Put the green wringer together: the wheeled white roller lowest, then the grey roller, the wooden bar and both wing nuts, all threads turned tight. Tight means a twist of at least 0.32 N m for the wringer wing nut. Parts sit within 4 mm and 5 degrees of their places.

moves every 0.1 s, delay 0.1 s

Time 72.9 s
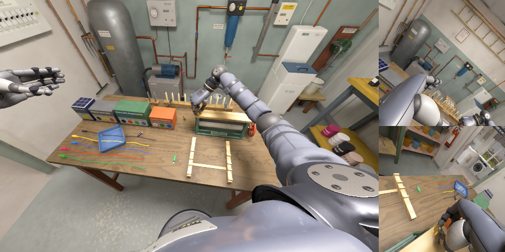C550 R512622371500600500405500470005t511532623i517560625m507544565r490542558l479541553e578591319 L407546324589520540542497409096t515512623i521394624m504394625r487393622l472396602e374593225

R500500501500530500500t505502500i499498499m500500502r500500501l500499502
R501500502501529500500t507502500i499500500m500500503r500499502l500499502e517510485
R501500503501523500500t508501501m500500503r500499503l501499502
R500501501500493500500i498501500m500500503r500499503l501500502 B500500500
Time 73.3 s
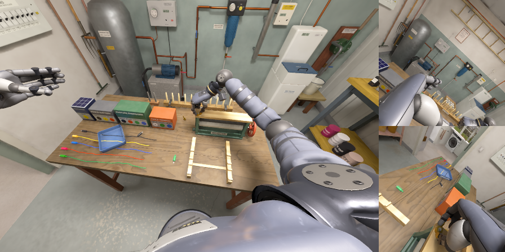C550 R512622371500600500401500510006t506531623i517560625m507544568r490541560l478540554e584595313 L407546324589520540542497409096t515512623i521394624m504394625r487393622l472396602e374593225

hold
Rm500500502l500500501
hold
R501501500500501500500
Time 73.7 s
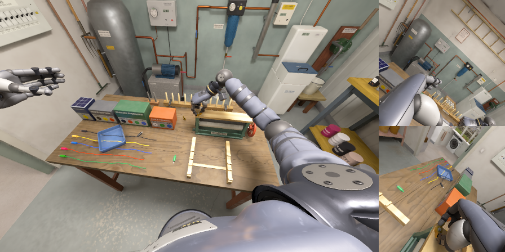C550 R512622371500600499400500500006t508531624i516560625m507544571r490541562l479540556e582594315 L407546324589520540542497409096t515512623i521394624m504394625r487393622l472396602e374593225

R500501500500504500500r500500501l500500501
R500501501500515500500t507501500
R500501501500525500500m500500501r500500501
R501501501500530500500r500500501
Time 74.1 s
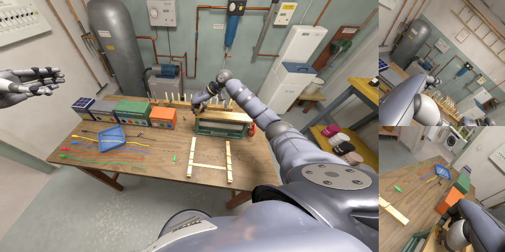C550 R512622371500600499401500513007t505531623i517560625m507544571r490540563l478540557e585595313 L407546324589520540542497409096t515512623i521394624m504394625r487393622l472396602e374593225

R501501501500530500500t511501501i498502500l501500501
R502501502501530499500
R502500502501527499500m500500501
R502500502501517500500t514501501i498501500
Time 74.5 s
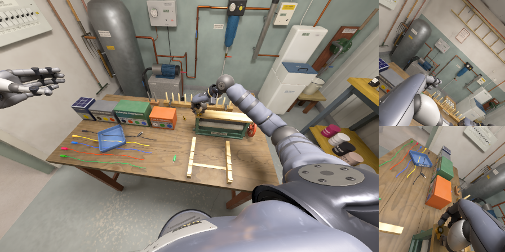C550 R512622371500600499414501552006t501531622i518560625m507544572r490540564l479540558e589597309 L407546324589520540542497409096t515512623i521394624m504394625r487393622l472396602e374593225

Rt515504501i498498500m500500499r500500499l500500499
Rm500500497r500500498l500500498
Rr500500497
R503501502500496499500t516502502i498500500m500500497l500500498
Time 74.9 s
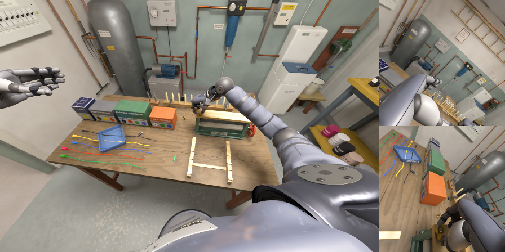C550 R511622371500600499419500558005t500532622i518560625m507544570r490540563l479540557e589597309 L407546324589520540542497409096t515512623i521394624m504394625r487393622l472396602e374593225

R503501502500477499500m500500499r500501499
R503501502500461499500t513502502i498501500
R502501501500458500500t511498501i498504500m500500502r500500502l500500501
R500501500500465501500t508492501i498508500m500499503l500499502
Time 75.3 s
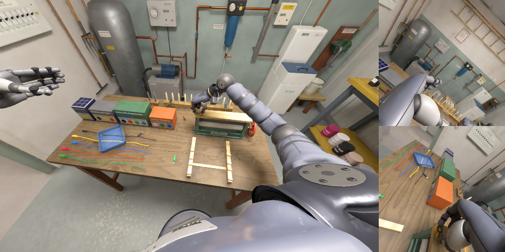C550 R512622371501600499405501530006t507532623i517561625m507544569r490541561l479540555e587595312 L407546324589520540542497409096t515512623i521394624m504394625r487393622l472396602e374593225

R499500500500481501500t505489501i499510500m500500505l501499503
R499499499t503490500i499508500m500500503r500500502
Ri500504500l500500502
R501499499500500500500t500498500r500500502
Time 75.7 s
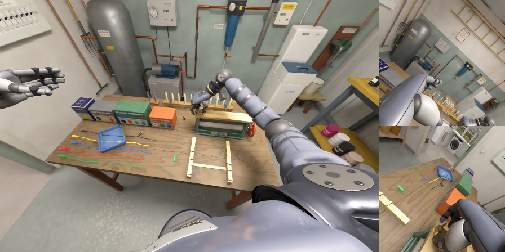C550 R512622371500600499400500498021t515522624i515572625m507544574r490541564l479539558e583593315 L407546324589520540542497409096t515512623i521394624m504394625r487393622l472396602e374593225

hold
R500499501t500501500
R500494501t500501500
R499488500
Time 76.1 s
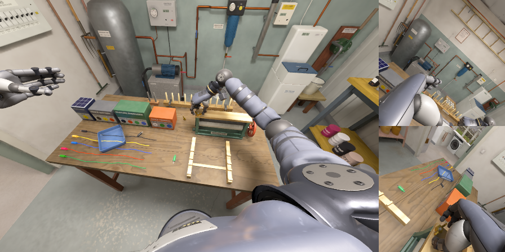C550 R512622371500600499400500498022t515521624i515572625m507544574r490541565l479539559e582593315 L407546324589520540542497409096t515512623i521394624m504394625r487393622l472396602e374593225

R499480500501501500500
R496477502500504500500t500505500i500496500
R491483506500510500500t501508499i501492499
R485491509500515500500t500501500i500499500
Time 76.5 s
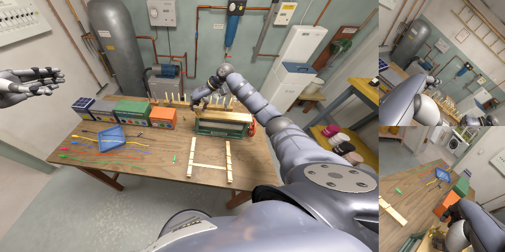C550 R511613372500600499400500503018t515524624i515570625m507543574r490541565l479539559e581590318 L407546324589520540542497409096t515512623i521394624m504394625r487393622l472396602e374593225

R483496510500517500500t500506499i500494499
R482496511500518500500t501518495i502482495m500500498r500500498l500501498
R482497511500519500500t499500500i499500500m500500501r500500501l501500500
R483499511501519500500t499493502i499507502
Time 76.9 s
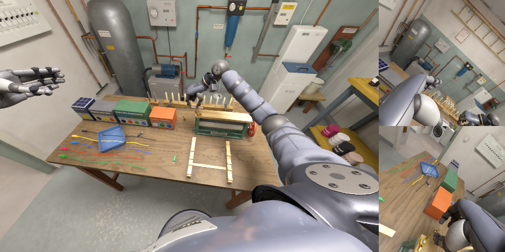C550 R503611376500600499404500528000t516536622i517557623m507544573r490541565l478539558e577591319 L407546324589520540542497409096t515512623i521394624m504394625r487393622l472396602e374593225

R485502510501518500500l500500501
R488504510500518500500
R490507509500518500500
R492510509501519500500
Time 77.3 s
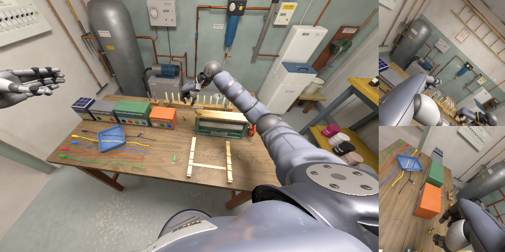C550 R497612381500600499415501553015t515526625i515567626m507544575r491541566l479539559e573592320 L407546324589520540542497409096t515512623i521394624m504394625r487393622l472396602e374593225

R494514509501519500500
R496517509500518500500
R497518508500518500500
R497519508500519500500
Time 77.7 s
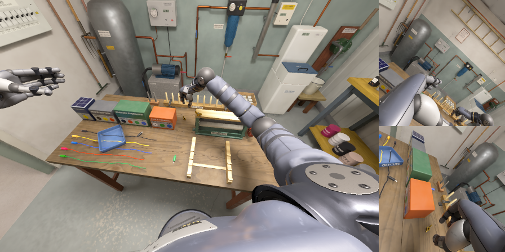C550 R495619385500600499433500574015t515525625i515567626m507544575r491541566l478539559e569596319 L407546324589520540542497409096t515512623i521394624m504394625r487393622l472396602e374593225

R498520508500519500500
R498519508501518499500
R498519508501518499500
R498520508500518500500
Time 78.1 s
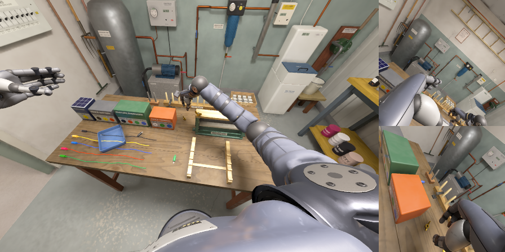C550 R494627389500600500456500590015t515525625i515567626m507544575r490541566l478539559e564600318 L407546324589520540542497409096t515512623i521394624m504394625r487393622l472396602e374593225

R498520508500519500500
R498519508500519500500e485504499
R498519508501518500500
R498519509501518499500
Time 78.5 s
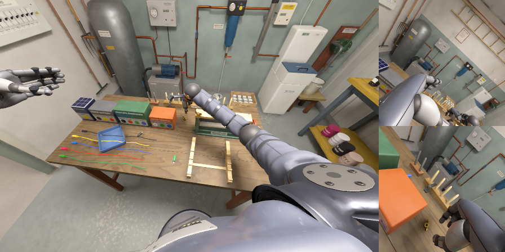C550 R493636392500600499483501599015t515525625i515567626m507544575r491541566l478539559e558602317 L407546324589520540542497409096t515512623i521394624m504394625r487393622l472396602e374593225

R498520508500518499500
R497518508500518500500
R498519508500519500500
R498519508501518500500
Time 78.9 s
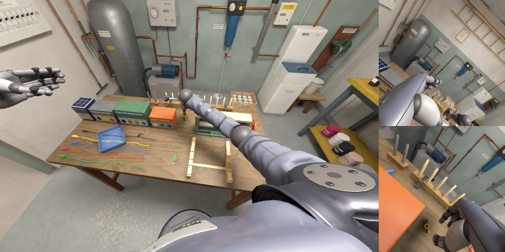C550 R492644396500600499510501599015t515525625i515567626m507544575r491541566l478539559e548603316 L407546324589520540542497409096t515512623i521394624m504394625r487393622l472396602e374593225

R498517507501516500500
R498515506500515500500
R499512506500512500500
R499509504500509500500
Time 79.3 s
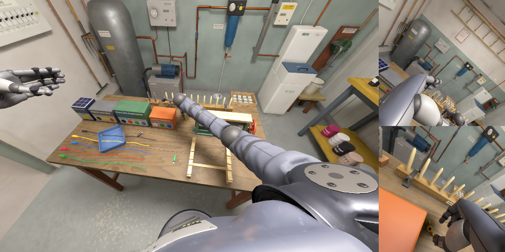C550 R492651399500600500534501594015t515525625i515567626m507544575r491541566l478539559e539602316 L407546324589520540542497409096t515512623i521394624m504394625r487393622l472396602e374593225

R500506503500506500500
R499503501500504500500
hold
R500500500
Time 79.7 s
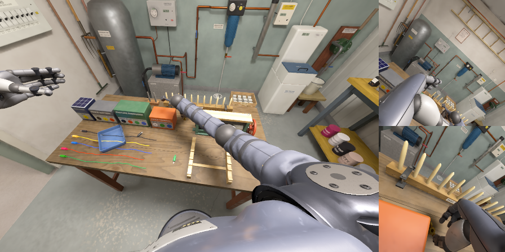C550 R491654400499600500541501591015t515525625i515567626m507544575r490541566l478539559e535601317 L407546324589520540542497409096t515512623i521394624m504394625r487393622l472396602e374593225

hold
hold
R500504500500502500500
R500509500500504500500
R499514500500504500500
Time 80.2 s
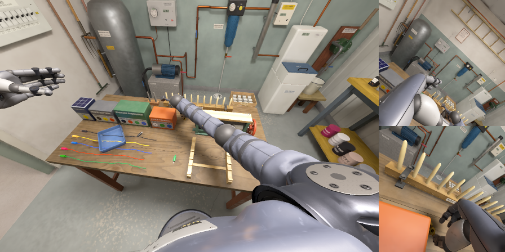C550 R491654400500600500542500591015t515525625i515567626m507544575r491541566l478539559e535601317 L407546324589520540542497409096t515512623i521394624m504394625r487393622l472396602e374594225

R500516500500503500500
R500515500501502500500
R500512500
R500508500
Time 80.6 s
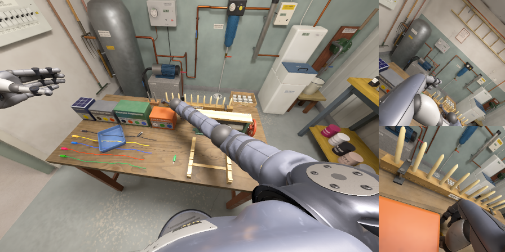C550 R491661400500600500546500589015t515525625i515567626m507544575r490541566l478539559e531601316 L407546324589520540542497409096t515512623i521394624m504394625r487393622l472396602e374593225

R500504500
R500502500
hold
hold
